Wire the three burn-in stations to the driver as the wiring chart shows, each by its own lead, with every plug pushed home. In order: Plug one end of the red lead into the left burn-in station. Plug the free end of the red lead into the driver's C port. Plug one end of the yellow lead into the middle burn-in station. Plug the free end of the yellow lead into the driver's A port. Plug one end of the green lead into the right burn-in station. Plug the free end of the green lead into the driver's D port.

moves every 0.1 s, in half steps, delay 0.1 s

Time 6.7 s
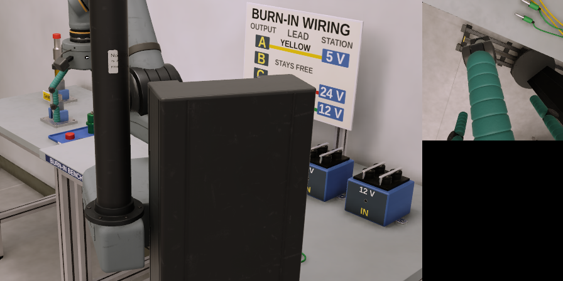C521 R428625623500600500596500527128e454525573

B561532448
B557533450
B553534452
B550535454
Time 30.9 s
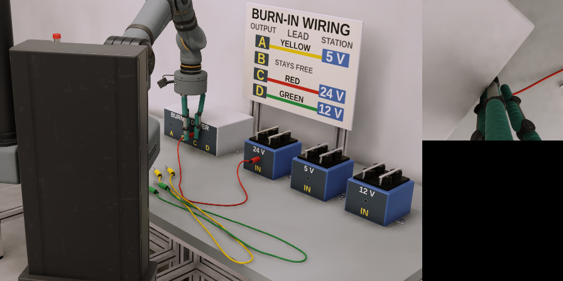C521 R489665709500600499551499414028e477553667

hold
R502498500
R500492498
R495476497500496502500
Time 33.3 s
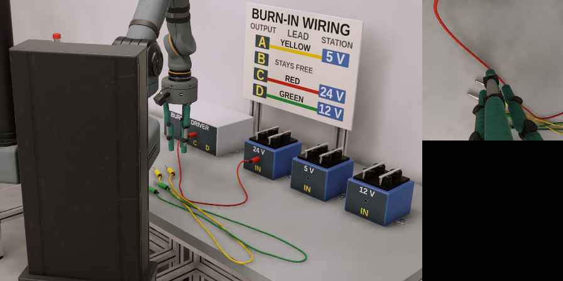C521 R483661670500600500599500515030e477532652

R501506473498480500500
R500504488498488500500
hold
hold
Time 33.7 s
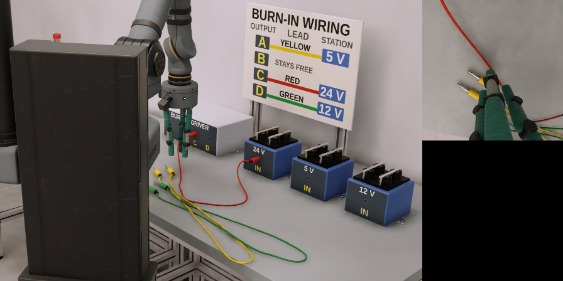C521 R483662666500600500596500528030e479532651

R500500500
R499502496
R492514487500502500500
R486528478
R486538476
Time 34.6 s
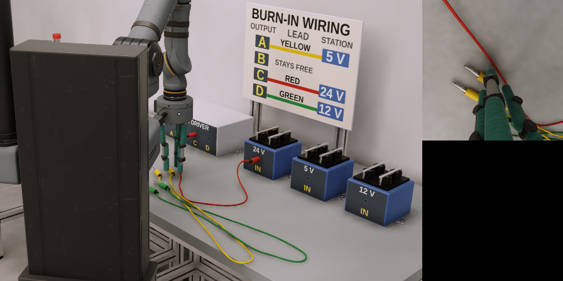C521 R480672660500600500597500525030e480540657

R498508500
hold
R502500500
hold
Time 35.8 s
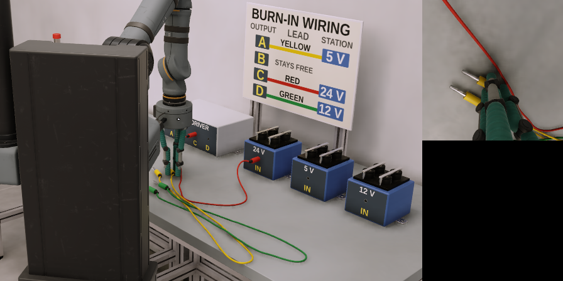C521 R480675660500600500597500526018e480542658

hold
R500500500
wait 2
R500470500500506500500
R506444497500514500500
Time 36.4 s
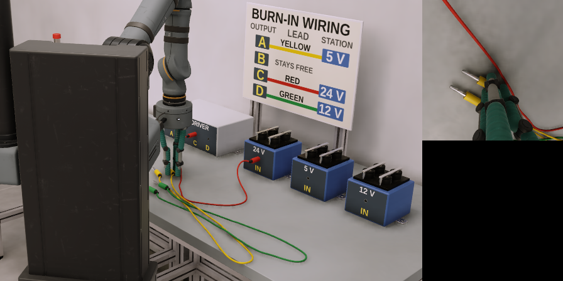C521 R480675660500600500597500525018e480542658

R523450484500522500500
R545468468500530500500
R566482458500536500500
R574492450500536500500
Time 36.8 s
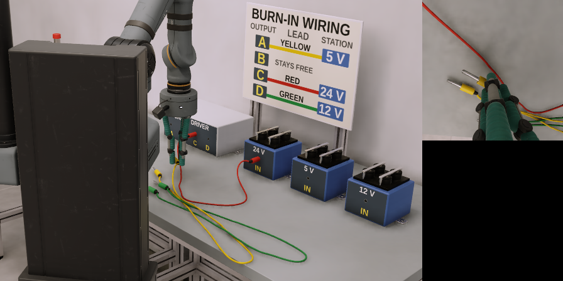C521 R485665656500600500600500509018e482533649

R576496446500536500500e525506435
R574496446500536500500e518508432
R583498432498544498500e534510431
R596494424500546498500e550504428
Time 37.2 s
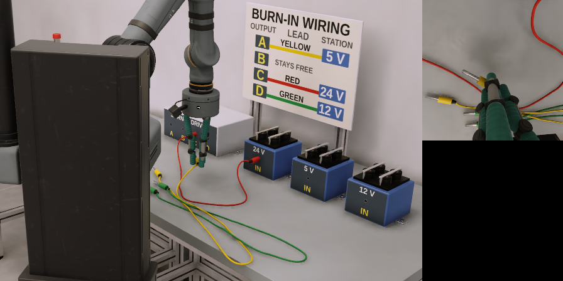C521 R499663648499600500599501485018e491532639

R588494435500540500500
R580494447498536498500
R574494450498536498500
R574494450500536498500
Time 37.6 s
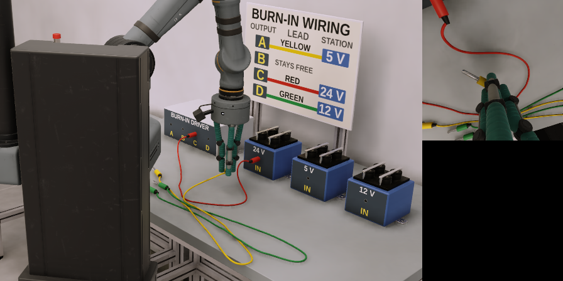C521 R519662633500600500589501454018e502533625

R578494447500536500500
R578496447500536500500
R576496450500536498500
R573496454500536498500
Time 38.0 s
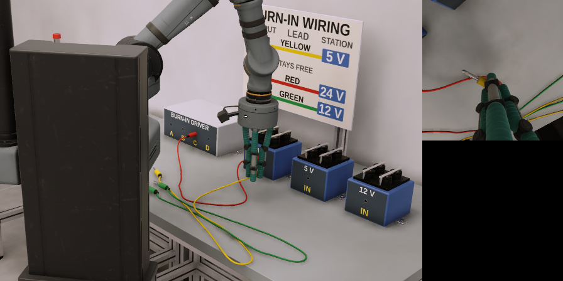C521 R536661622499600500573501431018e512534615

R572504469500536498500
R565516490500534498500
R553522511500526498500
R536524522500516498500
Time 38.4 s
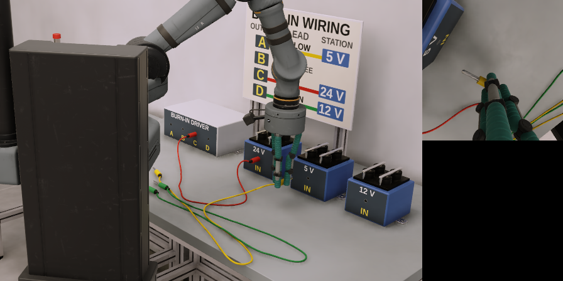C521 R551662615500600500551500414018e522538610

R517516517500508498500
R505504507
hold
hold
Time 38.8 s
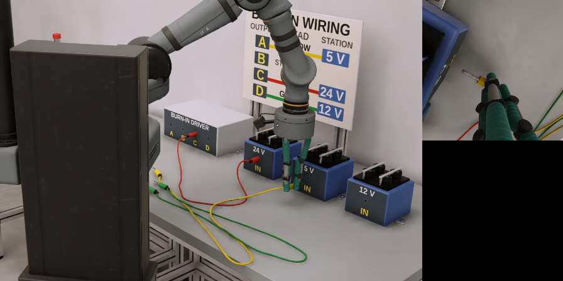C521 R556665618500600500544500410018e525543612

R512496510500494502500
R524494518500490502500
R521496516
R514500510
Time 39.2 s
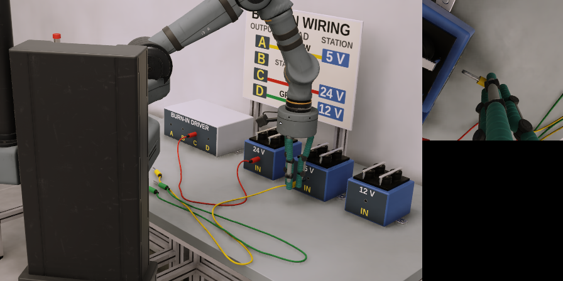C521 R559664620499600500547500412018e526543613

R510500510
R512500512
R517500515
R522502518
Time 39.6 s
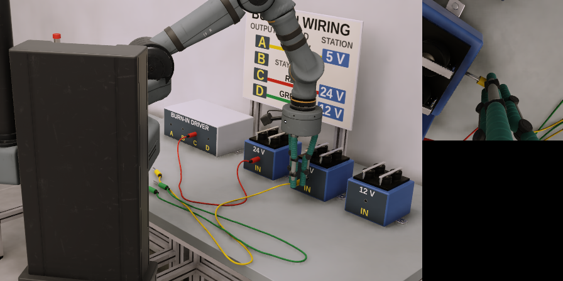C521 R562664623499600500548500412018e527544614

R524502518
R526502522
R531502525
R534502529
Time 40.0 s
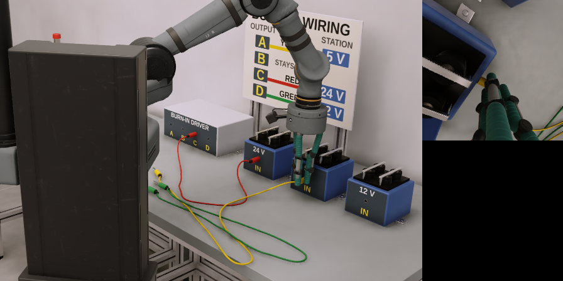C521 R565664626498600500548501412018e529547616

R529502523
R531502525
hold
R531502523
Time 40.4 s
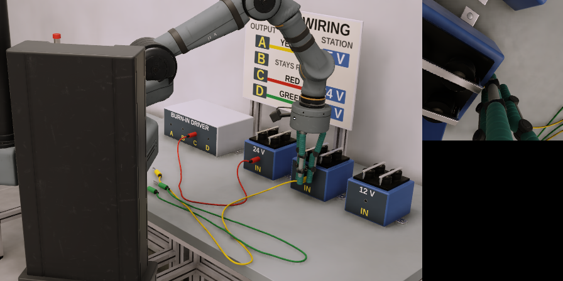C521 R566664627496600498548500412018e531549617

R521502516
R512502508
R507502503
R502502498
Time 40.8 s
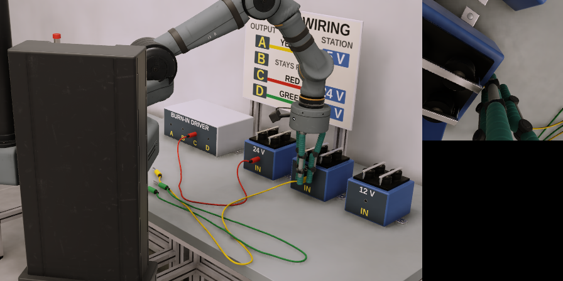C521 R566664627497600499548500412018e530548617

R500500498
R500500498502500498500
hold
hold
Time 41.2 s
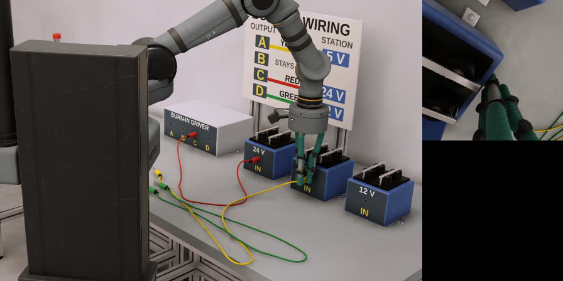C521 R566664627499600500548500412018e529547616

R500500498500500500514
R499500496500500500512
hold
hold
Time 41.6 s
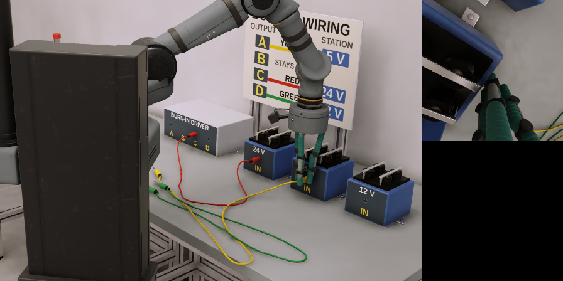C521 R566664626499600500548500412023e529547616

hold
hold
hold
R498498498
R495486497
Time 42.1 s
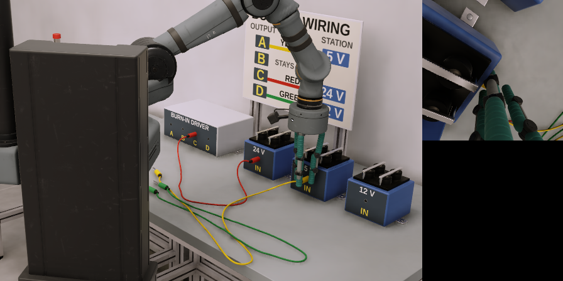C521 R566664626499600500548500412030e529547616

R493466493500498500500
R479456485500490500500
R457454475500478500500
R436464485500468500500
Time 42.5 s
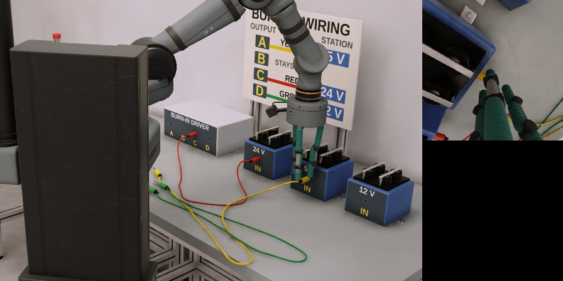C521 R564658624500600500551500414030e525541614

R423484510500464500500
R414500532498464502500
R414508540498464502500
R412510544498464502500
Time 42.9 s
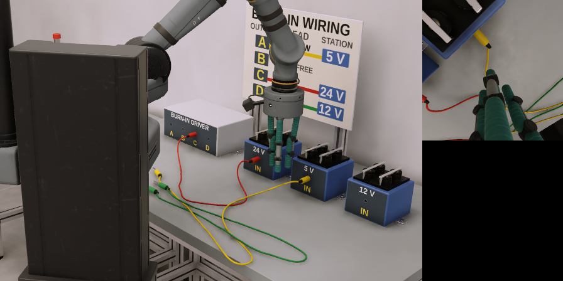C521 R547653625500600501571500430030e514532615

R412510542498464500500
R412510544500464500500
R410510545500464502500
R410510545500464502500
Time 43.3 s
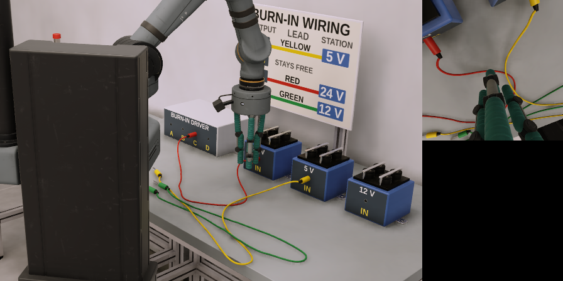C521 R528656635501600500588499453030e503530624

R412510544500464502500
R412510544500464502500
R412510544500464500500
R412510542500464500500
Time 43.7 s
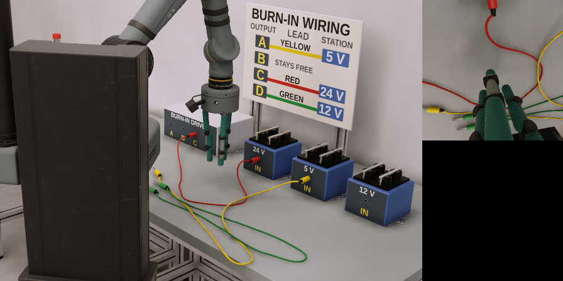C521 R508658645500600500598500479030e492529633

R410510543500464502500
R412510544500466502500
R412510544500466502500
R422510538500468500500
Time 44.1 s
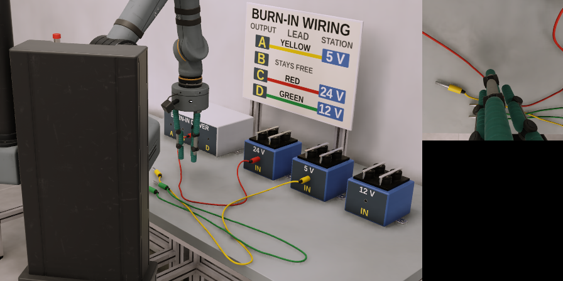C521 R488660655500600500600500507030e478530642

R438506529500474500500
R459504520500484502500
R483502509500494502500
hold
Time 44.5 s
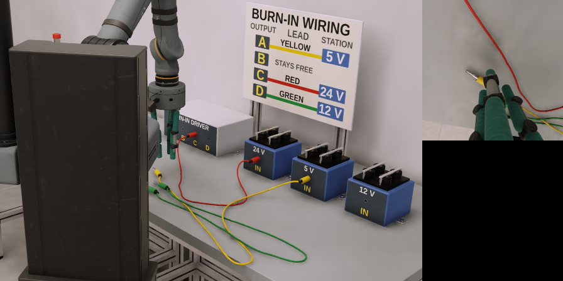C521 R474662661500600499597500526030e467532648

hold
hold
R494516487e496514499
R487534474e497526505
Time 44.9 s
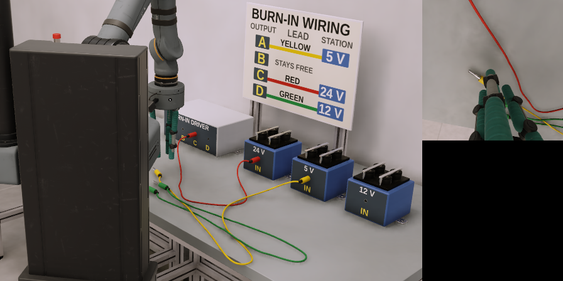C521 R474662662500600499596500527030e467532648

R485544472
R488546478
R494542487
R497530496
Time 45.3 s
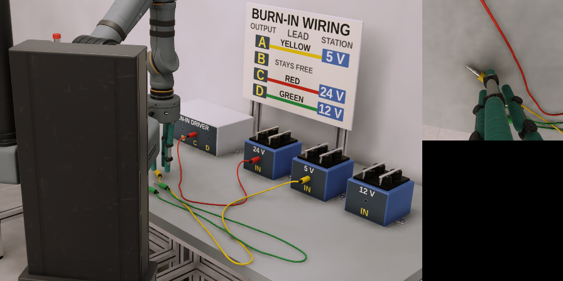C521 R471671656500600500596500527030e469539651

R500516500
R500506500
Re476504466
Re474502466
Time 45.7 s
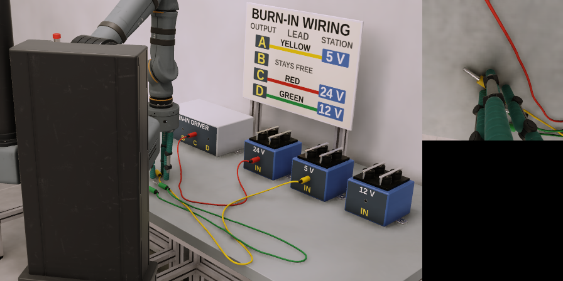C521 R471675656500600499596500527030e470543654

R500500500502500500470
Re474502466
Re474504468
Re472502470
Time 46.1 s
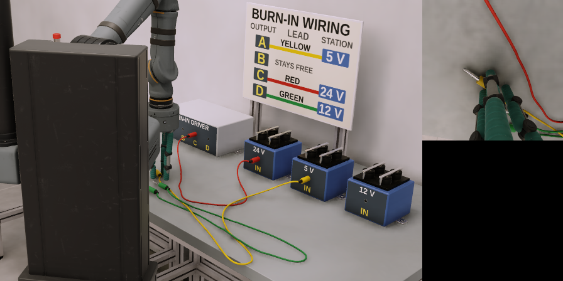C521 R471676656500600500596500526026e470543653

Re474502470
Re474502470
Re474502470
Re474504468
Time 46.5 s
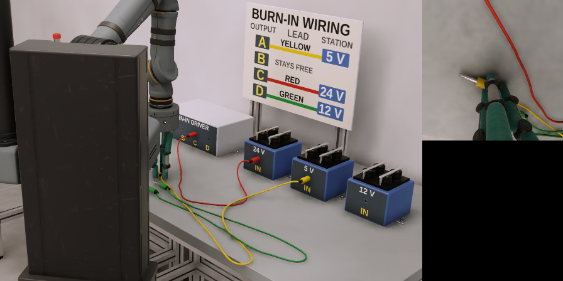C521 R471676656500600500596500526017e470543653

hold
hold
R500500502
hold
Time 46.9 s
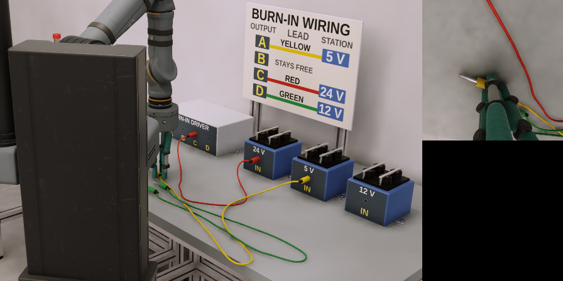C521 R471675656500600500596500527016e467544649

hold
hold
hold
R502474500500508500500
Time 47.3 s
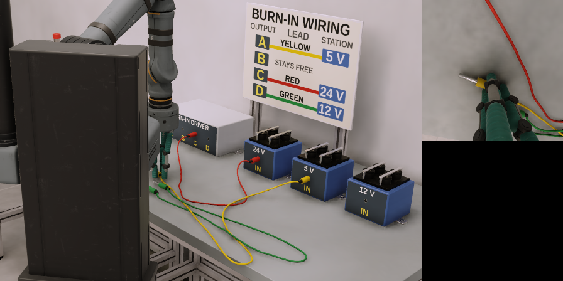C521 R471675656500600500596500527016e467544649

R501450504500516500500e475458472
R495452515500524500500e469462477
R492464532498532500500e471480495
R489480551498536500500e469494508
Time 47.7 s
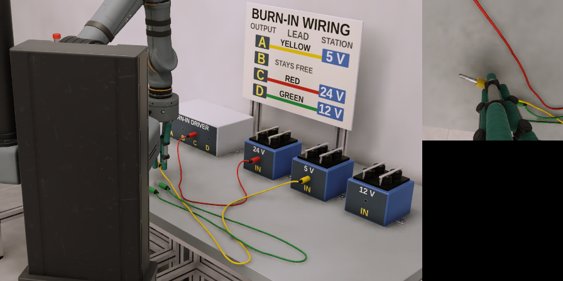C521 R470667657500600501599500516016e463537645

R485490562500536500500
R481494564502536500500
R483494564502536500500
R483494564502536502500
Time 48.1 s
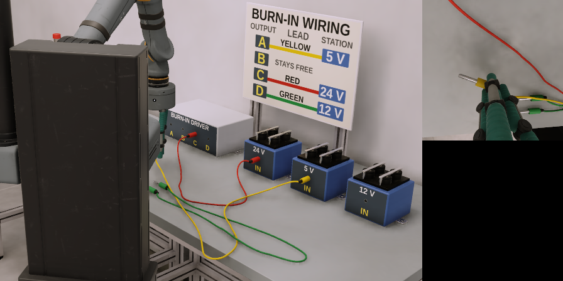C521 R467664670500600499599500487016e456537648

R483494566502536502500
R483494564505536503500
R483494562507536505500
R483494564507536507500
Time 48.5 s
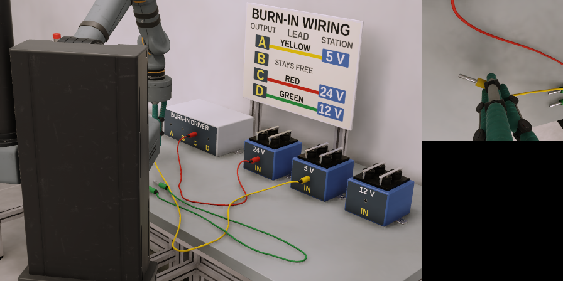C521 R463663684499600500592501460016e452540653

R483494564507534507500
R483496564505534507500
R483494564506534509500
R485494562506534509500
